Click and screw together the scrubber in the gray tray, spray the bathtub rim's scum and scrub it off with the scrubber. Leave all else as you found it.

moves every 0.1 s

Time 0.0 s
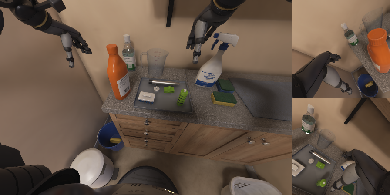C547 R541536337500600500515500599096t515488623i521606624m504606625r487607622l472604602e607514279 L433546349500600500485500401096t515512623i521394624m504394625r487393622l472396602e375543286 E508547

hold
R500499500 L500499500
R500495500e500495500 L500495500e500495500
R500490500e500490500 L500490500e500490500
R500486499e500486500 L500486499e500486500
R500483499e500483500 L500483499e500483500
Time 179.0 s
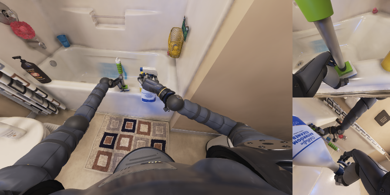C554 R504594355497500600400500497046t516517624i525576625m508580625r490543556l478542551e602608280 L452659392538592504515498401048t515485624i521422625m504423626r487422622l472411609e425604287 E490554

L468502507500500505500
L453501508500499506500
L454501505t501464490m500512496r500503500
L466502500
L479502497
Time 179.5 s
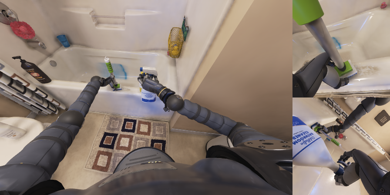C554 R504594355497500600400500497046t516517624i525576625m508580625r490543556l478542551e602608280 L433660395533594504516499401048t517485624i521422625m504423626r487423622l472411609e420598290 E490554

L495502495
L512503494
L529504493t499464490r501504499
Rt501526493 L543504492
L552504492
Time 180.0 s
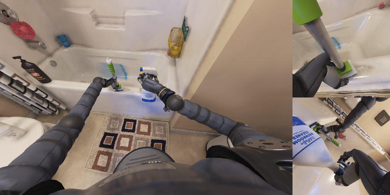C554 R504594355497500600400500497046t516517624i525576625m508580625r490543556l478542551e602608280 L441660392533594504516499401048t515485624i521422625m504423626r488423622l472411609e421602287 E490554

L556505492
L554505494
L548505496
L537504497
L523504499
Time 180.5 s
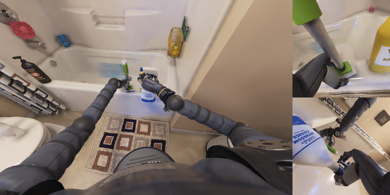C554 R504594355497500600400500497046t517517624i525576625m508580625r490543556l478542551e602608280 L465660390533594504516499401048t515485624i521422625m504423626r488423622l472411609e431606287 E490554

L507504502
L490504504
L474504505
Rt499526493 L458503506r500503500
L449503506
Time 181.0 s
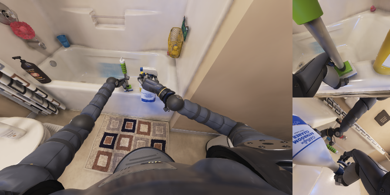C554 R504594355497500600400500497046t517517624i525576625m508580625r490543556l478542551e602608280 L457660393533594504516499401048t516486624i521422625m504423626r488423622l472411609e429603289 E490554

L446503505
L448503503
L453503501
L465503499
L478503497
